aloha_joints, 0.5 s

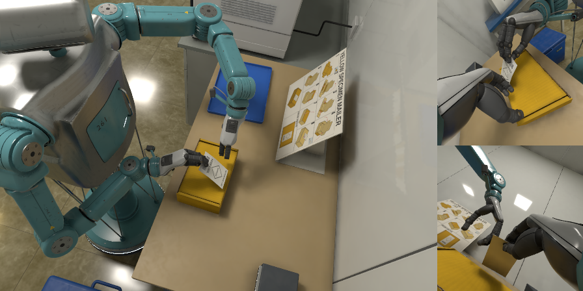R joints 12 24 -59 120 105 46 -91, 436 -11 1003, 84 32 -44, 44 7 89, 0, tips 15 43 123, 20 52 125, 5 52 125. L joints 93 32 -95 90 102 -58 -31, 485 85 986, -2 15 -99, -10 98 15, 47, tips 15 -16 125, 21 -77 125, 4 -78 125. Torso joints 347. Base. Camera 546 -470 1843, -8 54 -84, 96 26 7
[1.615, 0.564, -1.665, 1.573, 1.777, -1.018, -0.536, 0.49, 0.015, -0.016, 0.125, 0.021, -0.077, 0.125, 0.004, -0.078, 0.125, 0.210, 0.423, -1.028, 2.094, 1.826, 0.798, -1.587, 0.00, 0.015, 0.043, 0.123, 0.020, 0.052, 0.125, 0.005, 0.052, 0.125, 0.347, 0.000, 0.000, 0.000]

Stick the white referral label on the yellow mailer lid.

[1.565, 0.377, -1.712, 1.465, 1.705, -0.932, -0.453, 0.49, 0.015, -0.016, 0.124, 0.021, -0.078, 0.126, 0.004, -0.078, 0.125, 0.131, 0.413, -1.075, 1.951, 1.533, 0.851, -1.265, 0.01, 0.020, 0.070, 0.109, 0.019, 0.031, 0.114, 0.005, 0.041, 0.118, 0.348, 0.000, 0.000, 0.000]
